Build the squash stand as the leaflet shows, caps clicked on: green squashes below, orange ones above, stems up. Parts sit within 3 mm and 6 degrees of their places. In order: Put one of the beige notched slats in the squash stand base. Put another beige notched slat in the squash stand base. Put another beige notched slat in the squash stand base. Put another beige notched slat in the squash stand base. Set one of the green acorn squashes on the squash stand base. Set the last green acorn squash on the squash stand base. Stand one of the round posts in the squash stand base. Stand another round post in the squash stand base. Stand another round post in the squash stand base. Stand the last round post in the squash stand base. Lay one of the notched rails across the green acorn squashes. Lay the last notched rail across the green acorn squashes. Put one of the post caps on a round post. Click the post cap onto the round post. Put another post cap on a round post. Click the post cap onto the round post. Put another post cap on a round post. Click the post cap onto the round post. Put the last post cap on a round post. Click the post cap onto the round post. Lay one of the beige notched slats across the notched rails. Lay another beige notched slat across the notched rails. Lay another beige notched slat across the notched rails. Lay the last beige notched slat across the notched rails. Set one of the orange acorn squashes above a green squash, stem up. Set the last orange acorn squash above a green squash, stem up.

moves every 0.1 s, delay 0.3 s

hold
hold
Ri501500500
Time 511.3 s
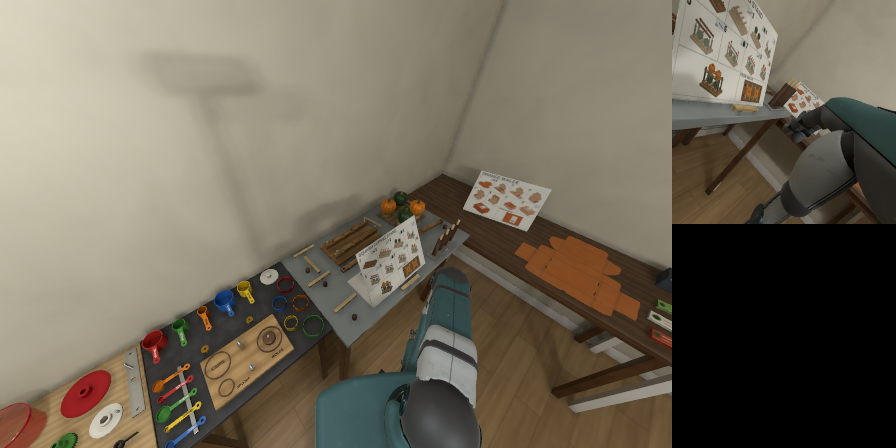C543 R570735326520588543546453575096t515488623i523605624m506606625e579639334

Ri502500500m501500500
Rm502500500
Rm502500500
hold
Ri501500500
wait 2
R496498504500498500500
R490494510500494500500t500501500i500499500m500499500
R483494517499491500500t500504501i500494501m500495500
R478498523497488500500t500505501i500493501m500494500
R474502527495485499500t500508501i500493501m500488500
R470503530493484498500t500508501i500494500m500488500
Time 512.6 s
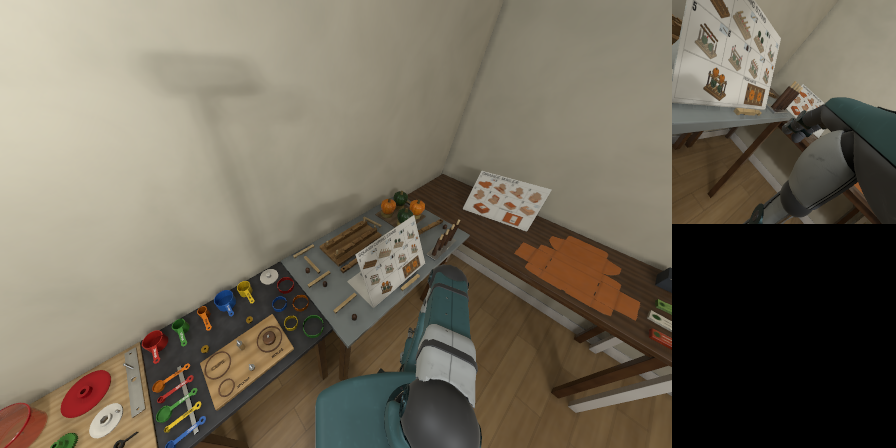C543 R568734327518588544543453577096t515488623i524605624m506606625e577637336

R467504533492483498500t500513500i500488500m500488500
R465505535491483498500t500511500i500489500m500488500
R464507536491483497500t500510500i500489500m500488500
R463507537491483496500t500511500i500489500m500488500
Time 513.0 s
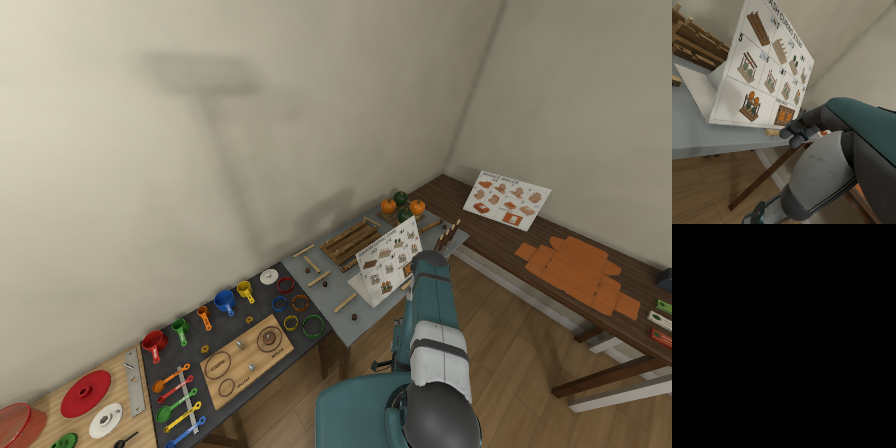C543 R557734338511591541526458587084t515497625i524596626m506594625e563628343

R461508538491484496500t500511500i500489500m500488500
R459509539490484496500t500510500i500489500m500495500
R458510540490484495500t500509500i500495500m500495500
R458510540490485495500t500501499
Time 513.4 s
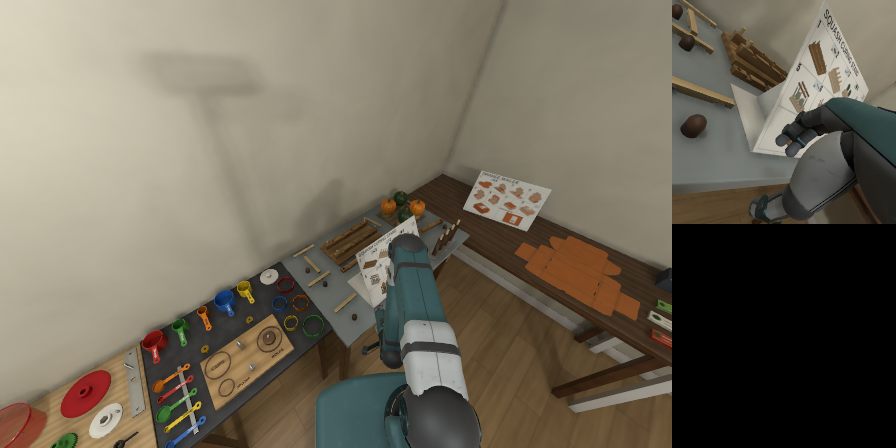C543 R543737353506595531501469595056t515510625i524582626m506579625e546615346

R459511539489486494500t501512498i499493499m500491498
R459511538489486493500t500504499i500496499m500498499
R466511531491488494500t501512498i499493499m500495499
R475509522493492496500t499497501i500503500m500504501
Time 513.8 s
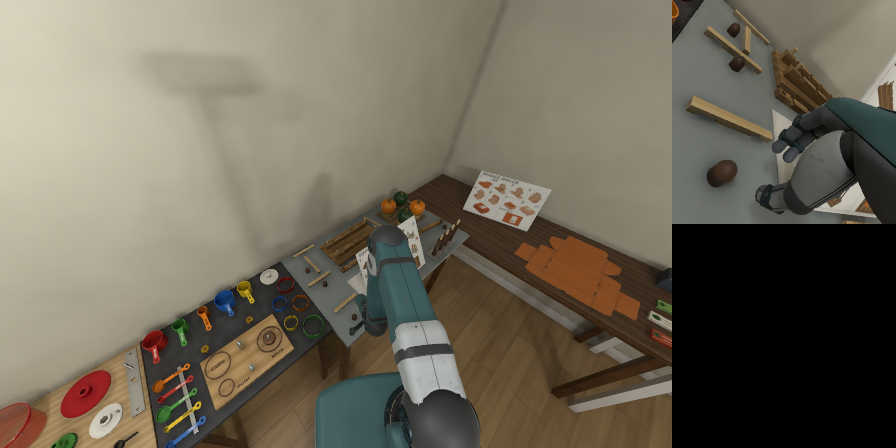C543 R528742368507598520480482596038t515520625i524572626m506572625e531607345

R486506511496496498500
R494503504i501504501
hold
hold
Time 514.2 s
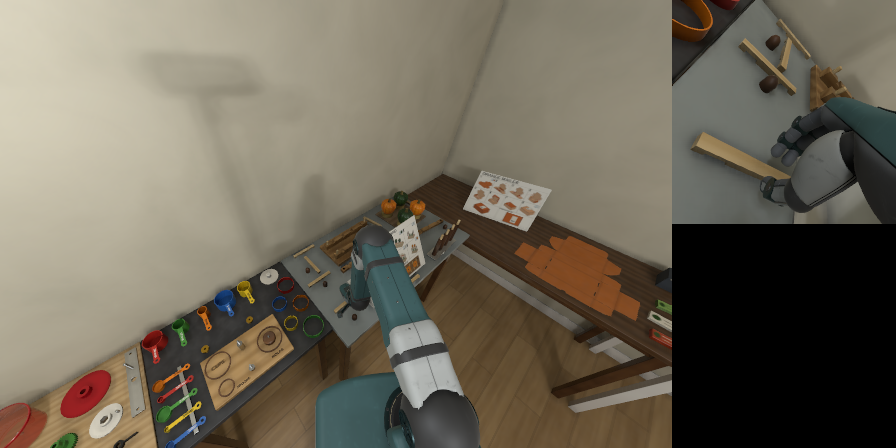C543 R513747383514599507461500592023t516529623i523567625m506567624e523607344

R499500500500500500500
R499505500
R498510500500499500500
R498513500
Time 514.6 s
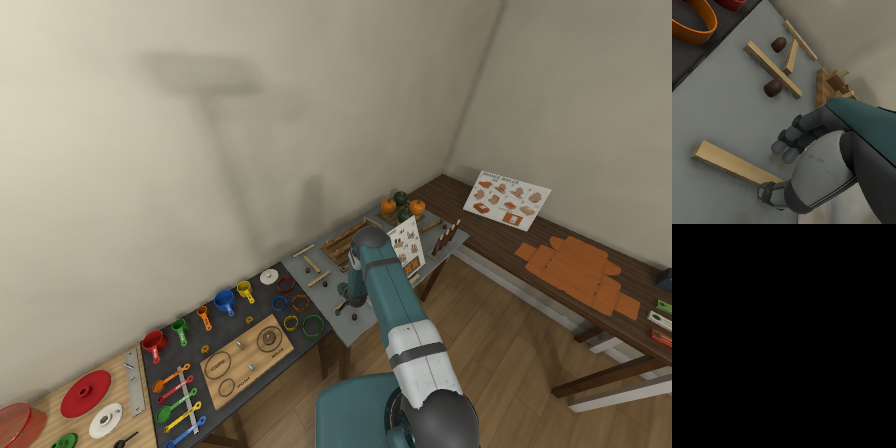C543 R512748384515599505459501591033t515523624i524571626m506571625e522608344

R499512499
R500507500
hold
R500500500
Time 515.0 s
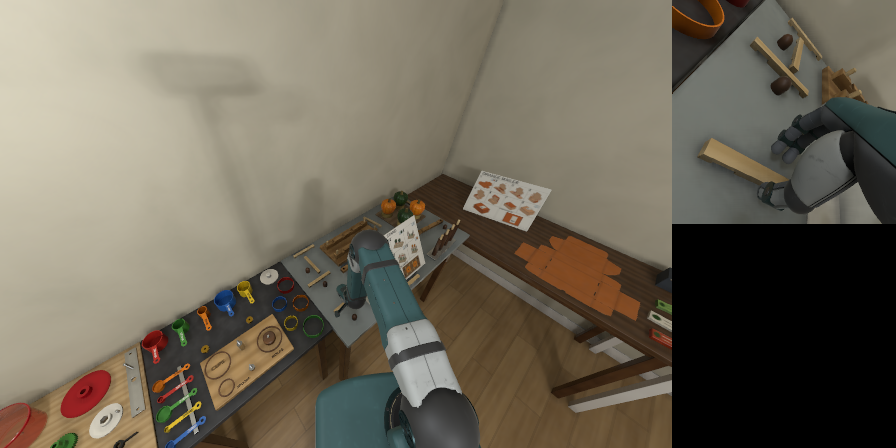C543 R511752384515599506459501591033t515523624i524571626m506571625e521611344

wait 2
R500501500
R500502500
R500503500
R500504500
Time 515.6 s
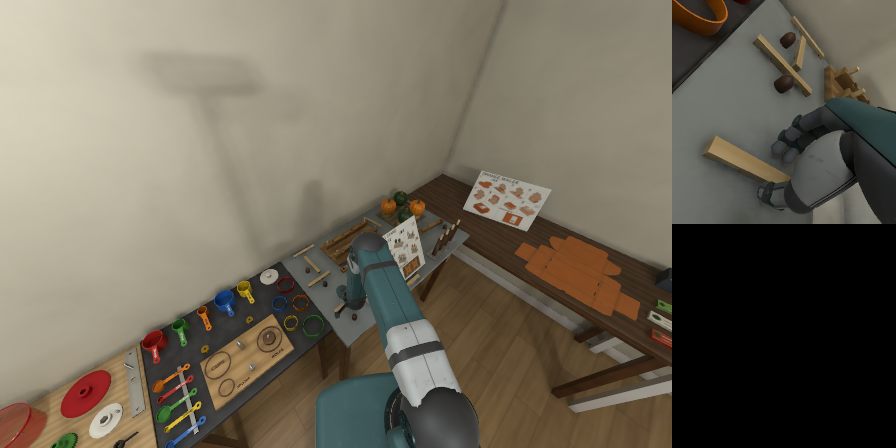C543 R511753384515599506459501591033t515523624i524571626m506571625e521613344

R500504500
R500504500
R501503500
R501503500
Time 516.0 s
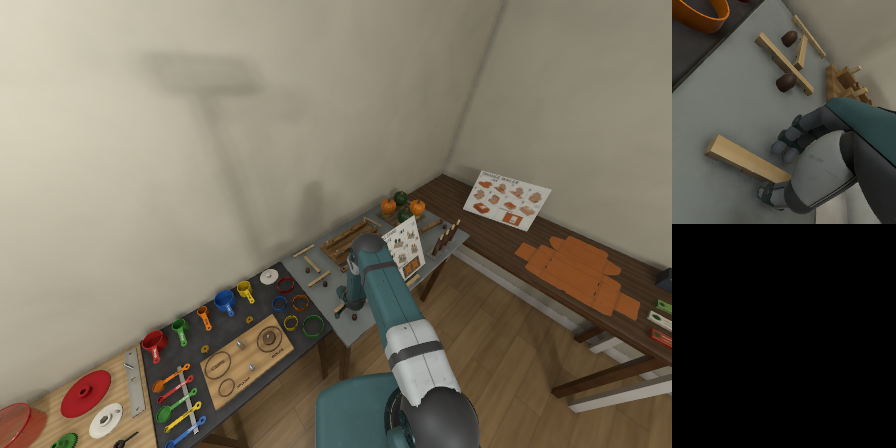C543 R511754384515599506459501591033t515523624i524571626m506571625e521614344

R501505500
R500500500
Ri500502500
R501500500
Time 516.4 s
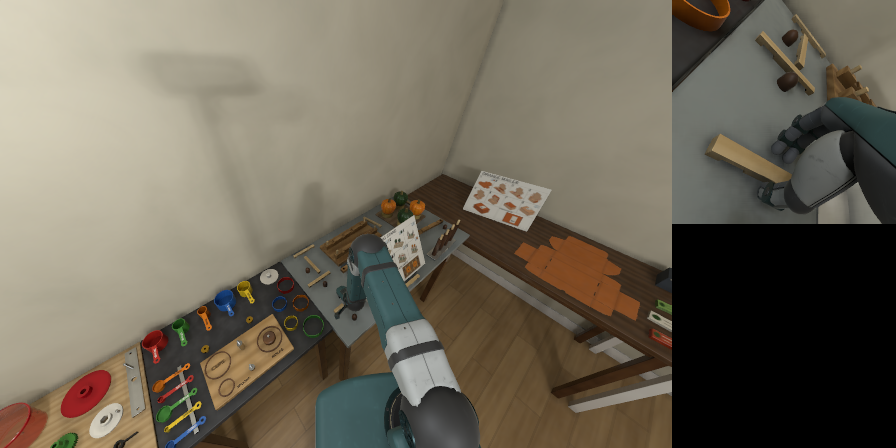C543 R511755385514599506459500591033t515523624i524570625m506571625e521615345

hold
hold
hold
R501500500i500499500
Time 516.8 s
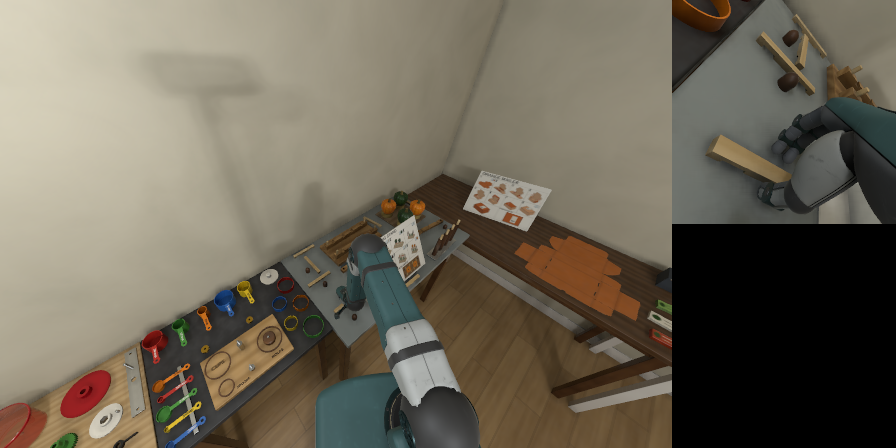C543 R511755384515599506459501591033t515523624i524571625m506571625e521615344

Rt500505500i500496500m500495500
hold
R501499500t500505500i500496500m500495500
Rt500505500i500496500m500495500
Rt500504500i500496500m500495500
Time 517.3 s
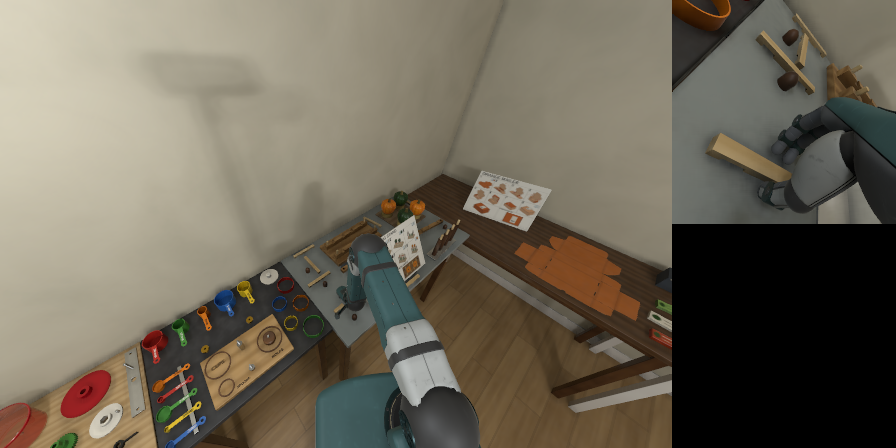C543 R511755384515599506459501591029t515525624i524569625m506569625e521615344

Rt500504500i500496500m500495500
Rt500505500i500496500m500495500
Rt500499500i500495500m500501500
Ri500495500
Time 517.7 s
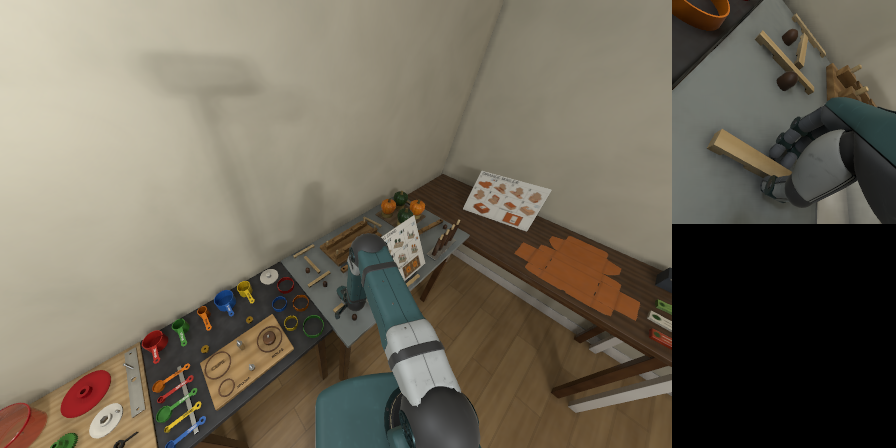C543 R511755384515599506459501591019t515530625i524564625m506563625e521615344

Ri500495500
Ri500495500
Rt500502500i500499500m500499500
Rt501507498i499499499m500497499
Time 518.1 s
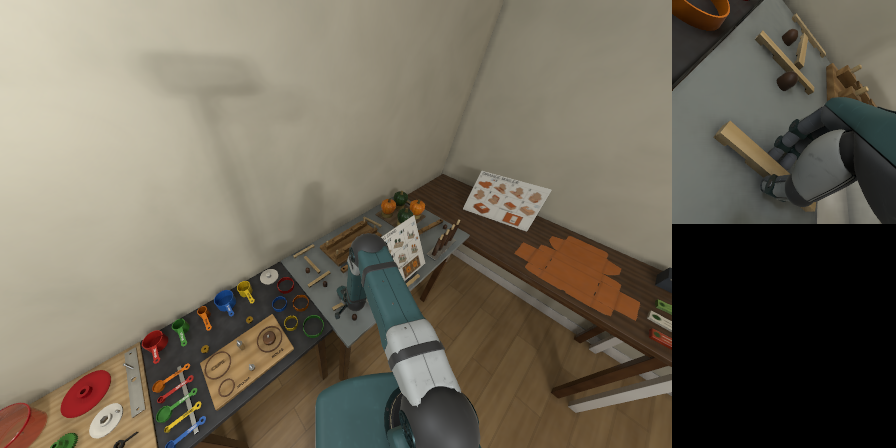C543 R511755384515599506459501591016t515530625i524560625m506562626e521615344

Rt501511497i499498498m500496498
Rt501512497i499495498m500495498
Rt501510498
Rt501509498i499494498
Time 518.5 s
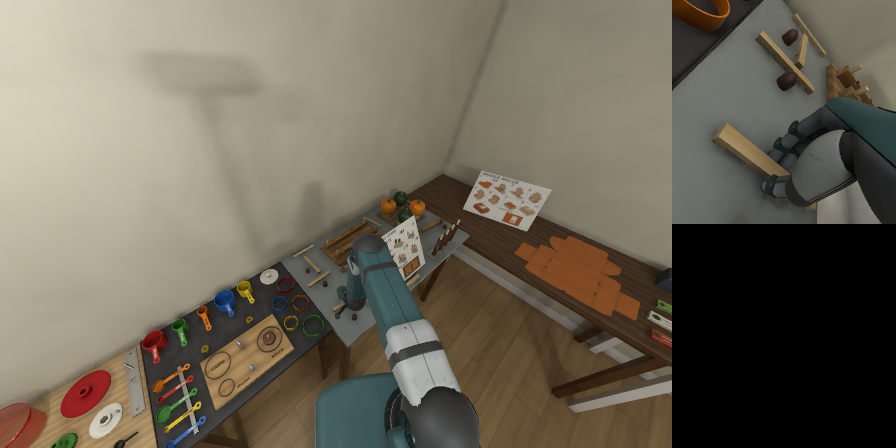C543 R511755384515599506459501591015t515530625i524558626m506562625e521615344

hold
hold
R500495500
R500488500
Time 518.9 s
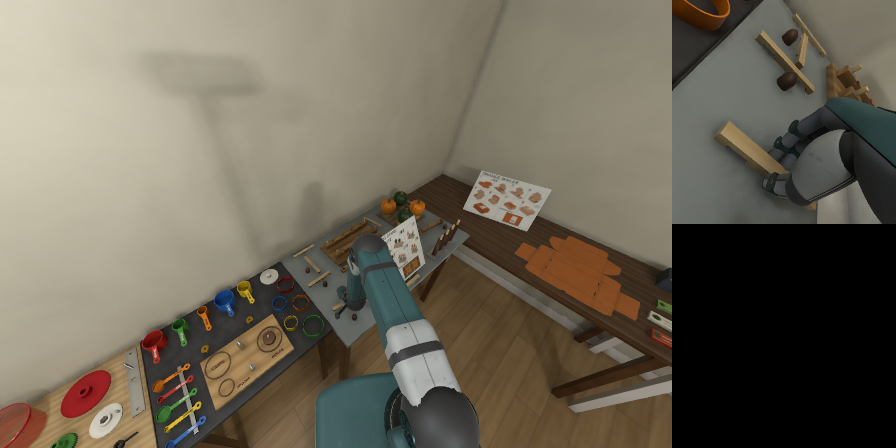C543 R511755384515599506459501591012t515533624i524558625m506561625e521615344

R501483498498503502500
R503479497496507504500
R505472494494510505500
R506465491492513506500
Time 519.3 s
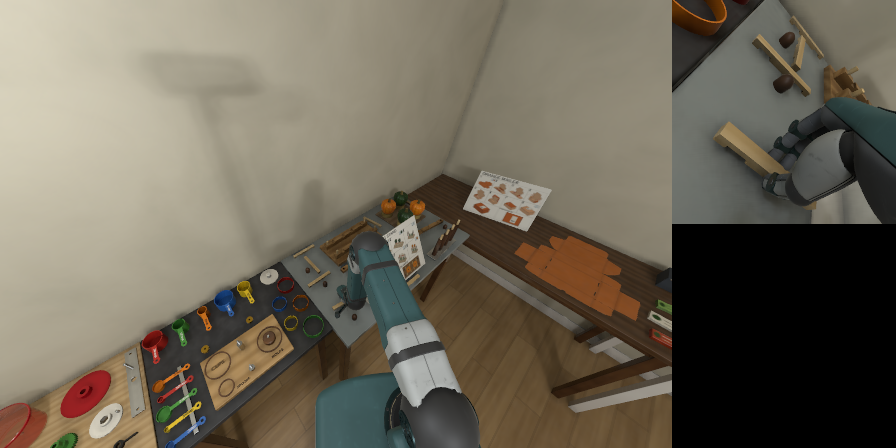C543 R511753384515599506459501591012t515533624i524558625m506561625e521613344

R507459488491514507500
R508456486492515506500
R508454485492515506500
R509453484492515506500
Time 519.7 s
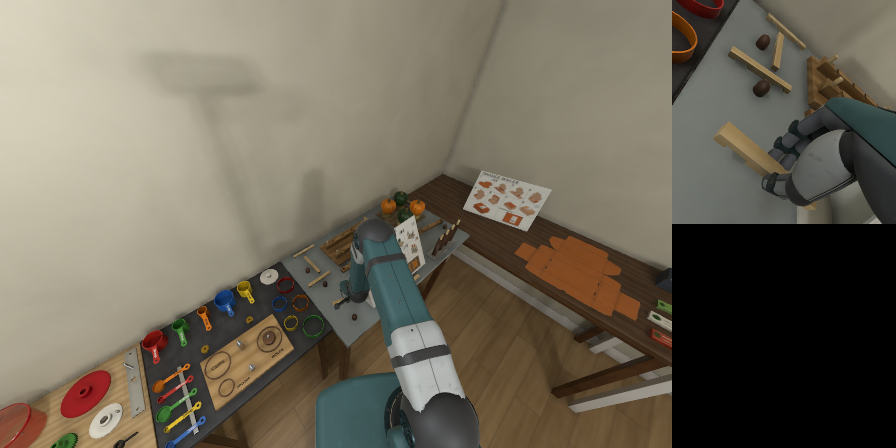C543 R512739380506600495474507596012t515533624i524558625m506561625e523600342

R509452484492515505500
R509452484492515505500
R509452483492515505500
R510452482492516505500
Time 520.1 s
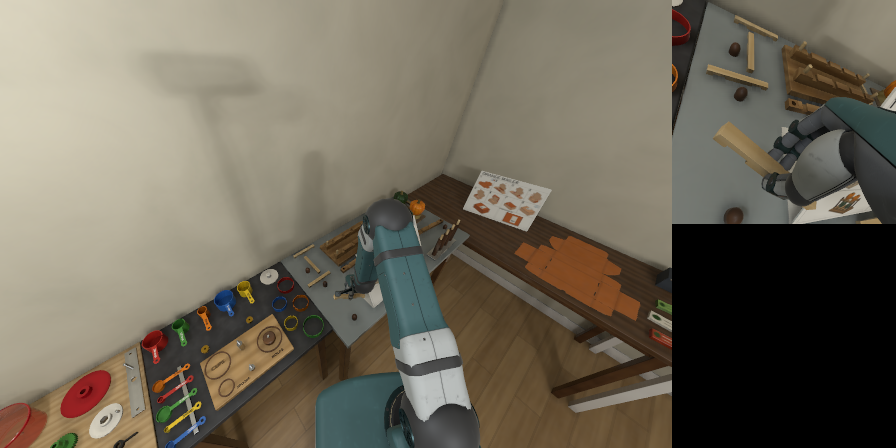C543 R515720373494599484494516599012t515533624i524558625m506561625e527580336

R510454482492516505500
R509456483492515504500
R509459484492515504500
R508462484492516504500
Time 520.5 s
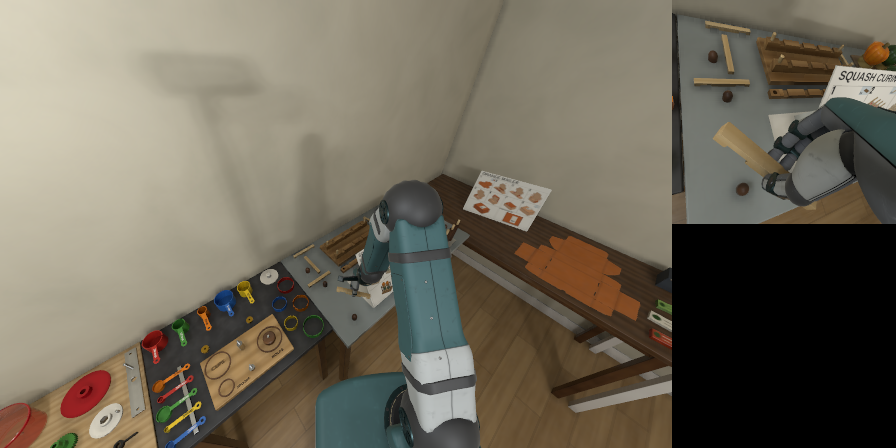C543 R519699366482596476515526595012t515533624i524558625m506561625e531561322

R508466485492516504500
R507471487493515503500
R506480490494513502500
R505489492495510502500
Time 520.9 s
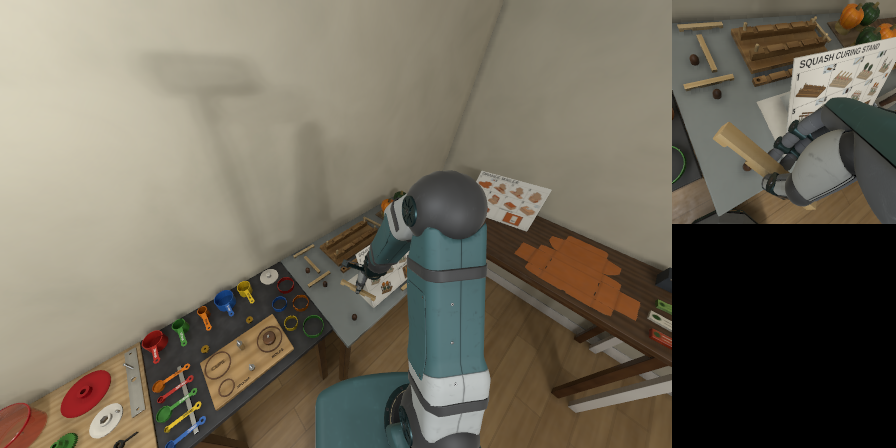C543 R521682359470591472534537586012t515533624i524558625m506561625e535548307

R503495496
hold
hold
hold
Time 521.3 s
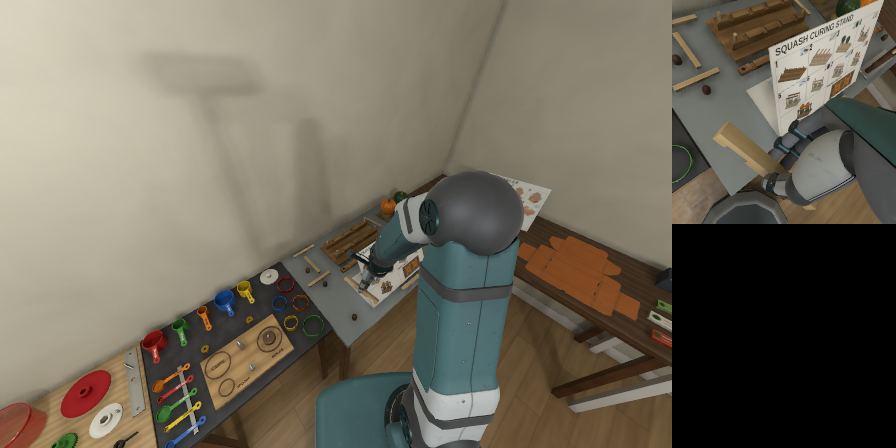C543 R523675355463588471546544577012t515533624i524558625m506561625e537542297

B499500497
B497500487
B495500473
B492500459
R501500500 B489501447
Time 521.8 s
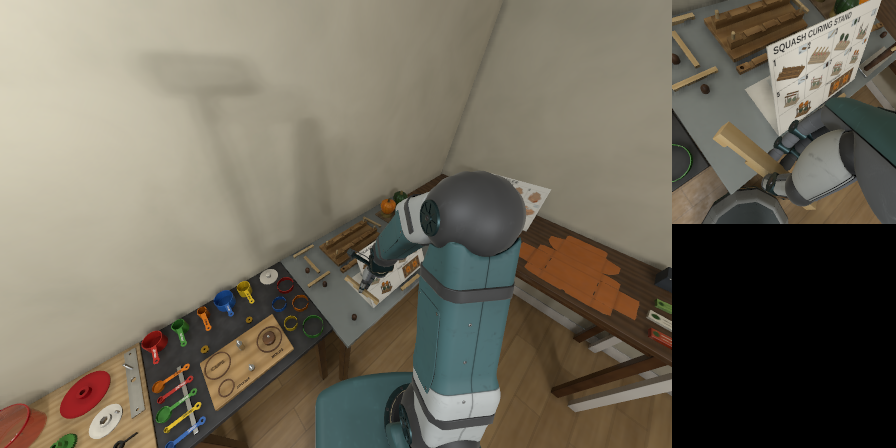C543 R523675354463588471547545576012t515533624i524558625m506561625e537542297

R501500500500501500500 B487501436
B486501430
B485501426
B484501424
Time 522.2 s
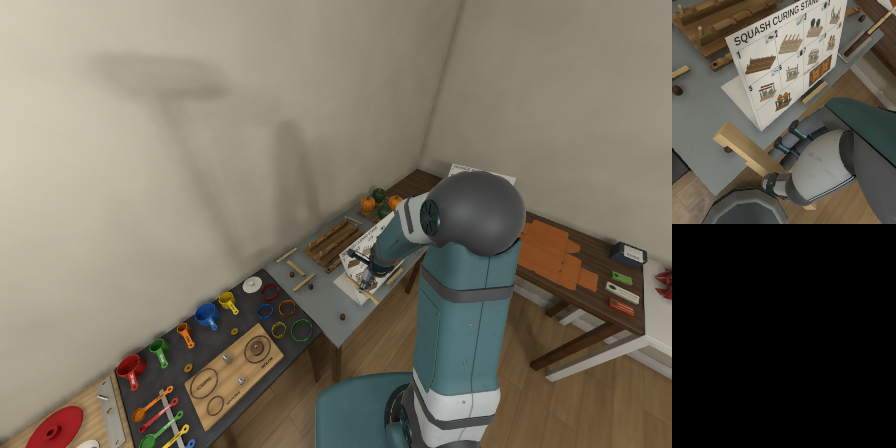C543 R524675354463588471547545576012t515533624i524558625m506561625e537542297

B484501424
B486501429
B487501436
B489501446
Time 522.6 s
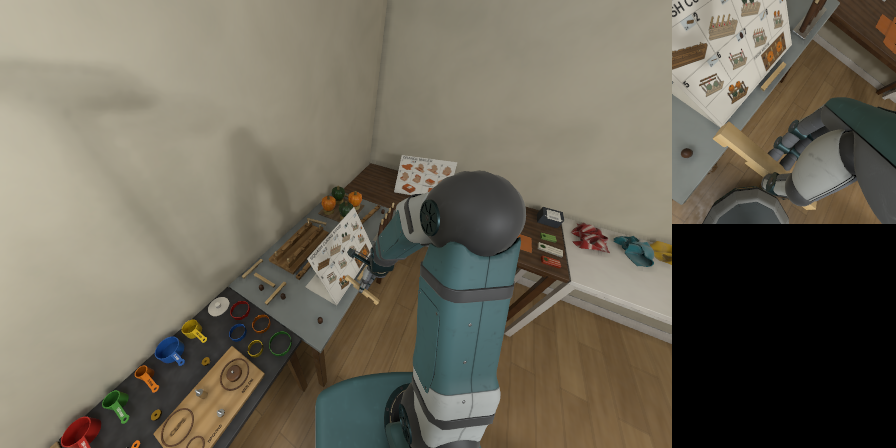C543 R524675354462588471547545576012t515533624i524558625m506561625e535542298

B491501457
B494500471
B497500485
R499500500500499500500 B502500493
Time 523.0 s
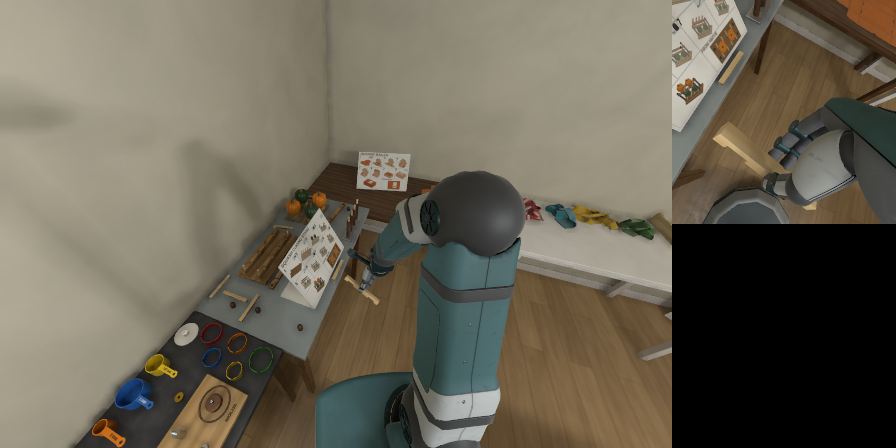C543 R523675354462588471547545576012t515533624i524558625m506561625e536542297

B511500492
B521500485
B532500477
R501501504 B542499469
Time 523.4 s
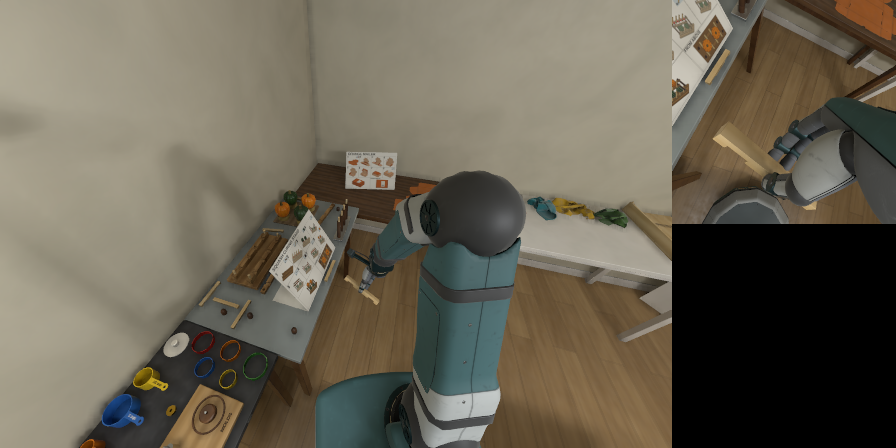C543 R523675354462588471547545576012t515533624i524558625m506561625e537542297

B550498462
B557498457
B563498455
B567497452
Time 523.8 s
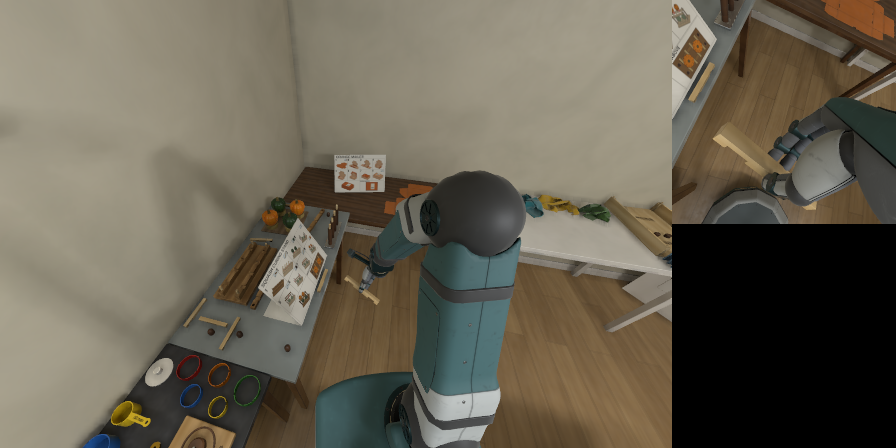C543 R524674355463588471547545576012t515533624i524558625m506561625e536542295

B569497449
B569497450
B568497451
B565497453
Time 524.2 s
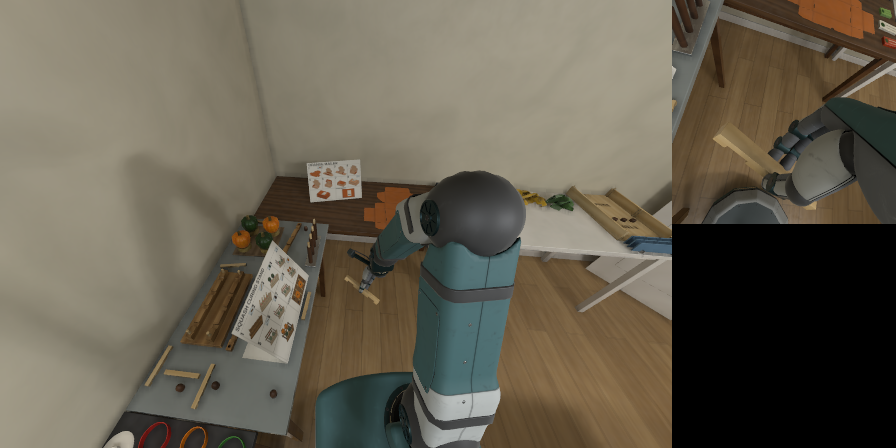C543 R524675354463588471547545576012t515533624i524558625m506561625e536542293

B560497457
B554498461
B546498468
B537499474
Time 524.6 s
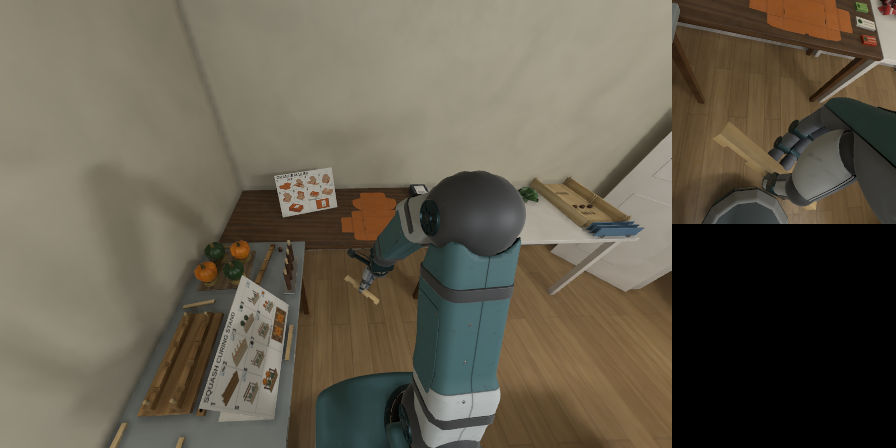C543 R524675354463588471547545576012t515533624i524558625m506561625e536542293

B527499482
B516499489
B506500497
R500499497 B502500505
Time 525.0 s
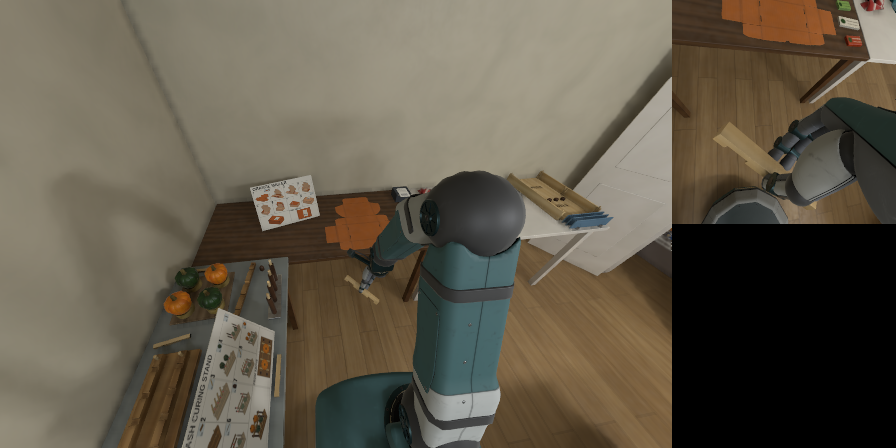C544 R523675354462588471547545576012t515533624i524558625m506561625e537542295

B503500511
B507500518
B510500525
R499500502 B512500532
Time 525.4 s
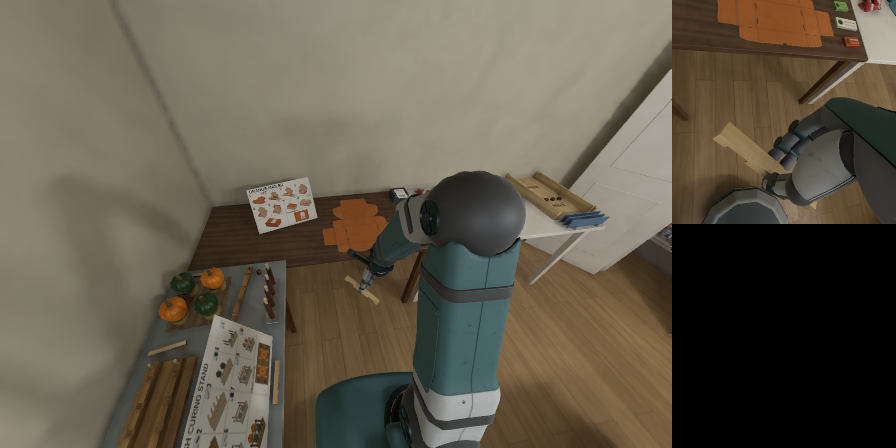C543 R523675354462588471547545576012t515533624i524558625m506561625e537542297

B515500539
B517500545
B519501552
R500501501 B521501557
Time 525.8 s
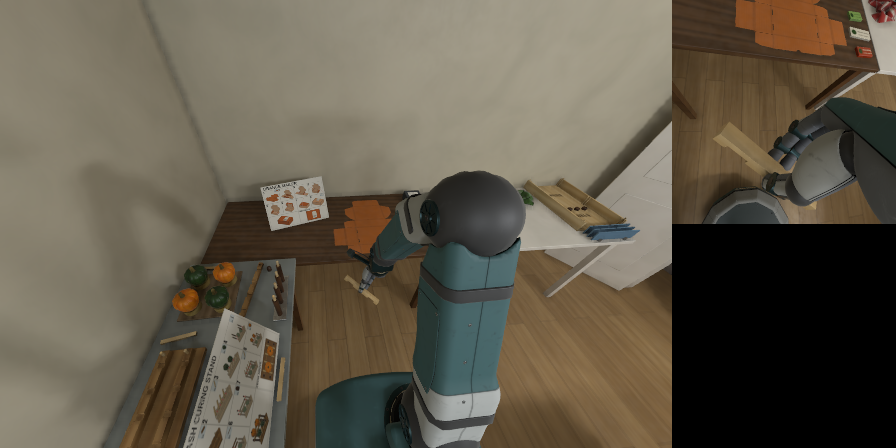C543 R523675354462588471547545576012t515533624i524558625m506561625e537542296

B524501562
B526501565
R499500500 B528501571
B529502576
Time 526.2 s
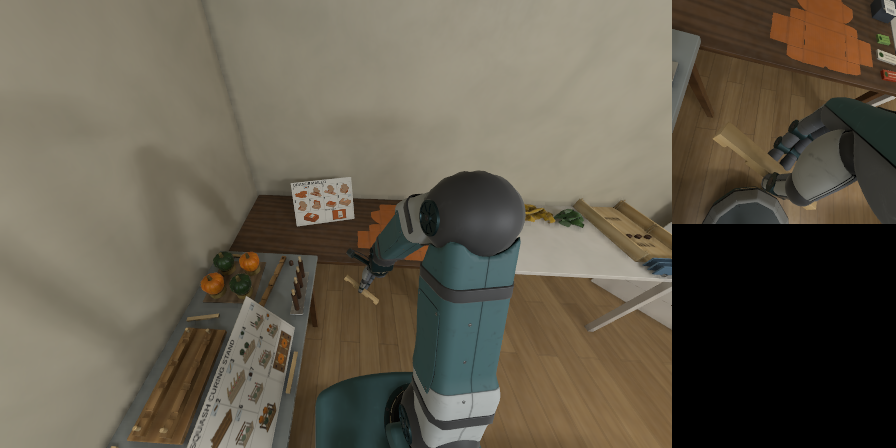C543 R523675354462588471547545576012t515533624i524558625m506561625e538542296

B530502581
B531502583
B532502584
B533503588
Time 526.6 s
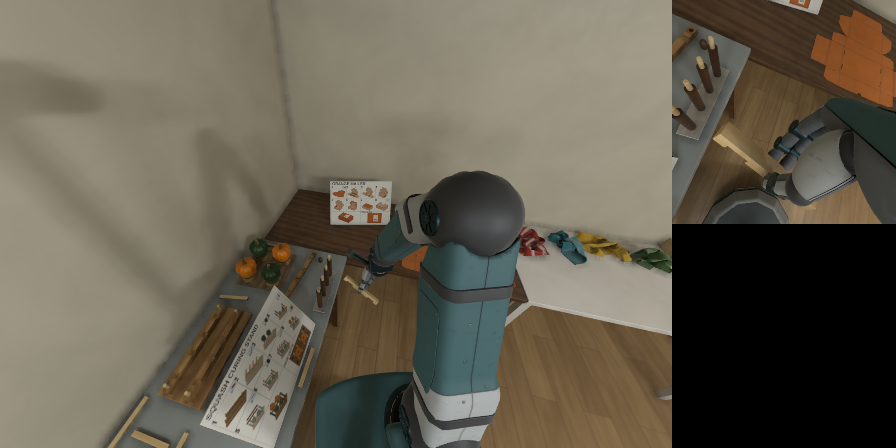C543 R523675354462588471547545576012t515533624i524558625m506561625e538542295

B534503589
B534503588
B534503587
B534503587
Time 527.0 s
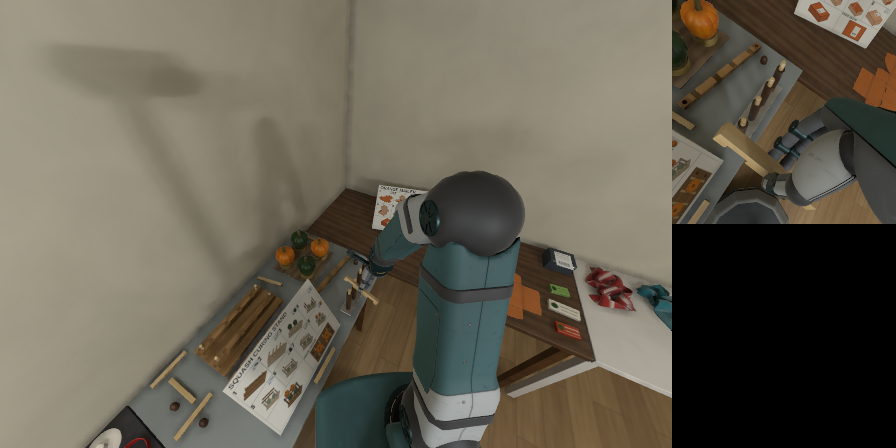C543 R523675354462588471547545576012t515533624i524558625m506561625e538542295

B533503586
B532503584
B532503581
B531503577
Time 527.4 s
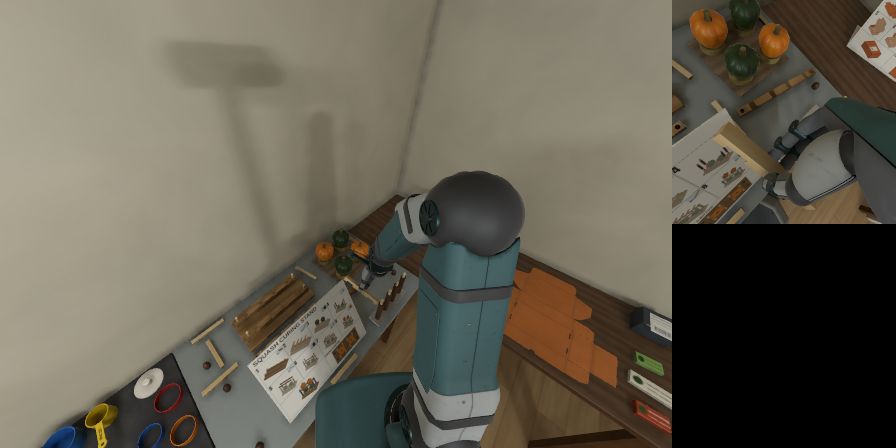C543 R523675354462588471547545576012t515533624i524558625m506561625e538542295

B529503574
B528503571
B526502565
B524502560
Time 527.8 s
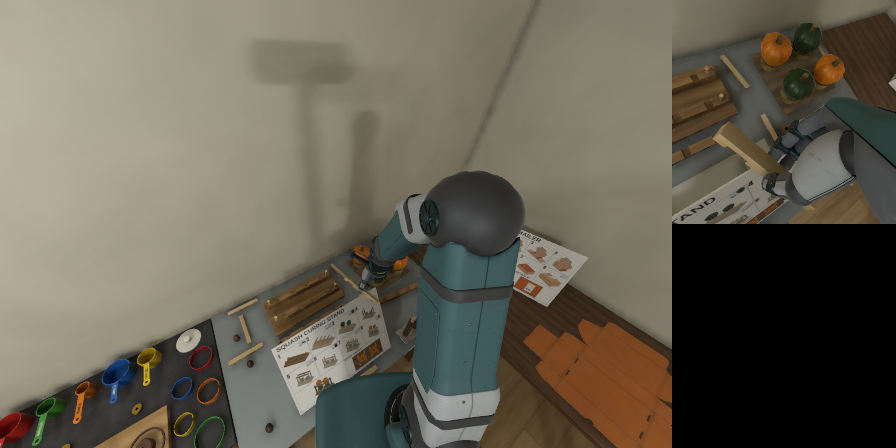C543 R523675354462588471547545576012t515533624i524558625m506561625e538542295

B522502556
B520502552
B518502546
B516501540
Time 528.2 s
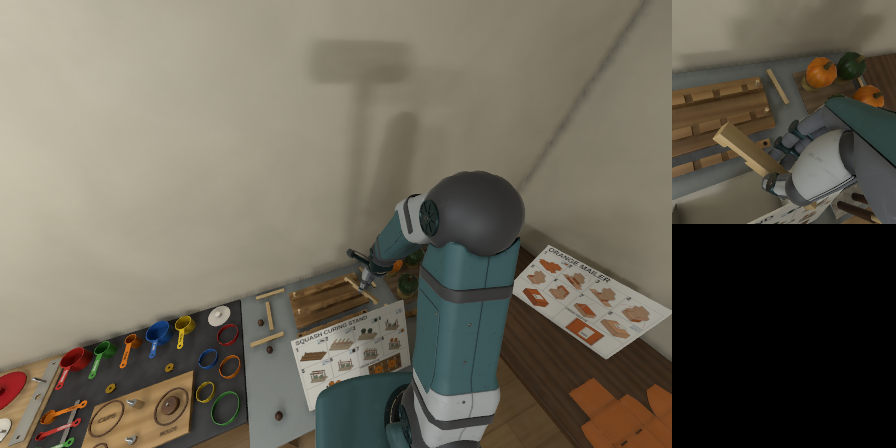C543 R523675354462588471547545576012t515533624i524558625m506561625e537542297

B513501533
R501500500 B510501527
B508501522
B505501515
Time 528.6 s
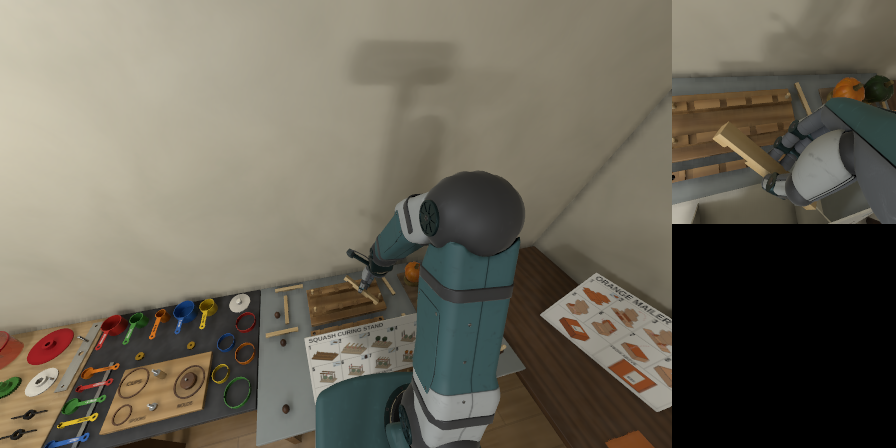C543 R523675354462588471547545576012t515533624i524558625m506561625e537542297

R501500500 B502501508
hold
hold
hold
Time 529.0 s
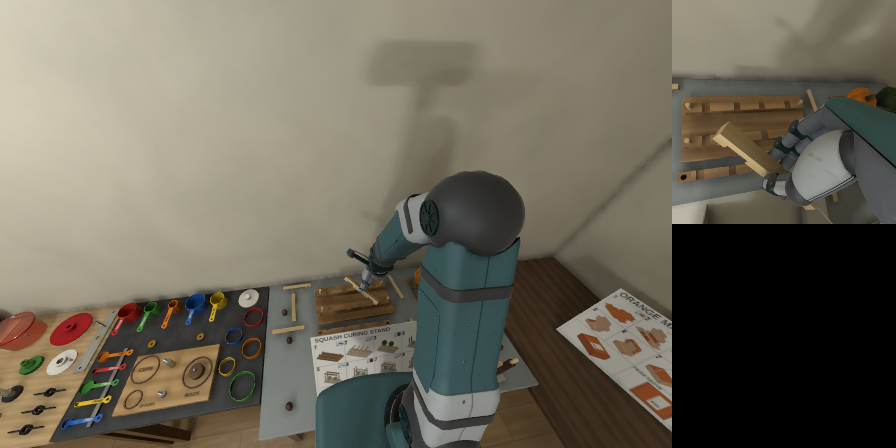C543 R523675354462588471547545576012t515533624i524558625m506561625e537542297

hold
hold
hold
R496502504500499500500 B500500500
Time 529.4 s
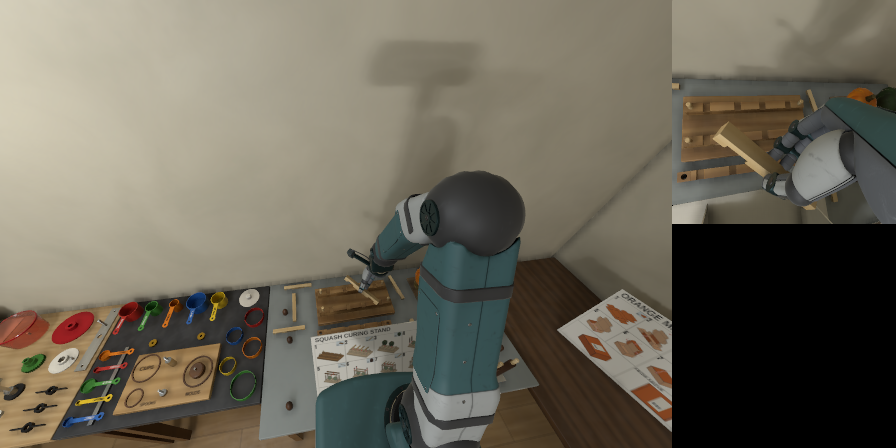C543 R523675354462588471547545576012t515533624i524558625m506561625e537542297

R491507509
R487517513497503501500
R485526515495508502500
R483534517493512502500
R482540518492514502500
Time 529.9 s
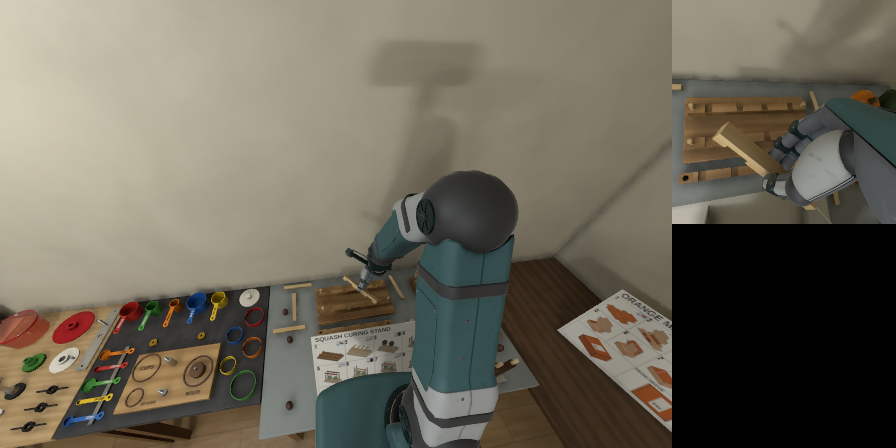C543 R522676356463588471546545577012t515533624i524558625m506561625e536544300

R482543519492516501500
R482545518492516501500
R482545517492516500500
R483544517493516499500
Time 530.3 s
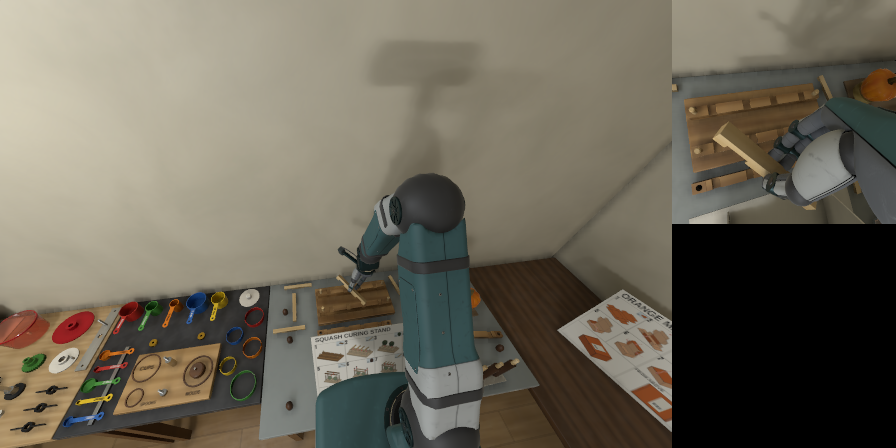C543 R515689363456584468555554564012t515533624i524558625m506561625e531554315

R483543516493516499500
R484542515493515498500
R484540514493515497500
R486538514494516497500
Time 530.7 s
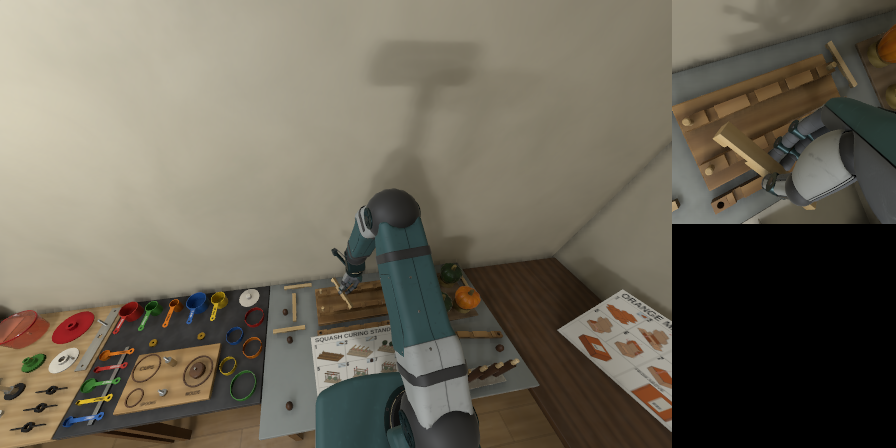C543 R507708371448580469568560542012t515533624i524558625m506561625e525572330

R487535512494516496500
R489531510494515496500
R492524508496511497500
R494517505498506498500
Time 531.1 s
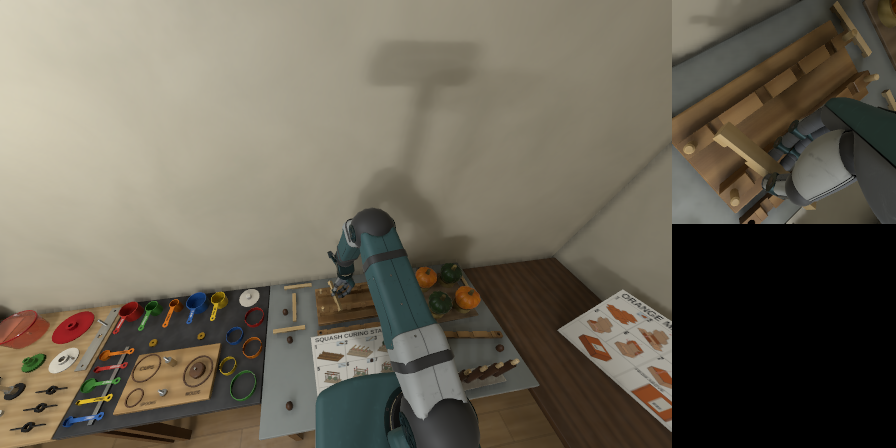C543 R500726377445579473578560519012t515533624i524558625m506561625e519590339

R497508502
hold
hold
R500500500
